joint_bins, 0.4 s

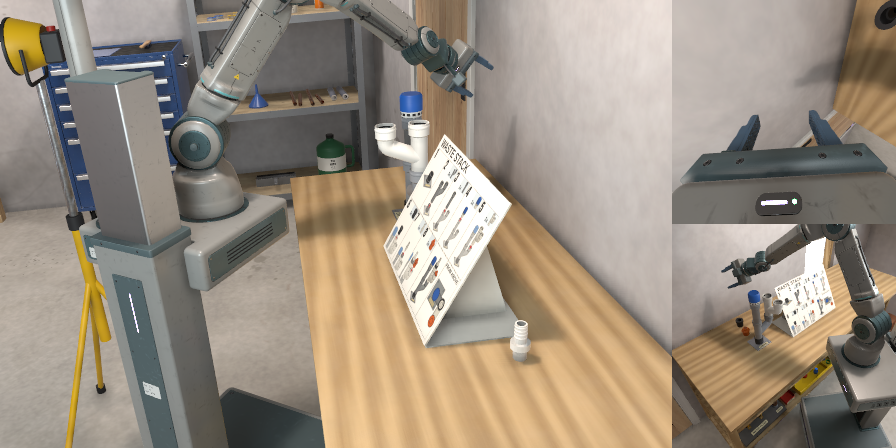R joints 61 31 26 100 131 8 143, 622 -418 338, 80 -35 -49, -26 54 -80, 70. Torso joints 548. Camera -945 -936 693, 78 48 -41, 49 -87 -7

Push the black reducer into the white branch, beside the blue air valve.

32 135 28 117 170 124 82 163 128
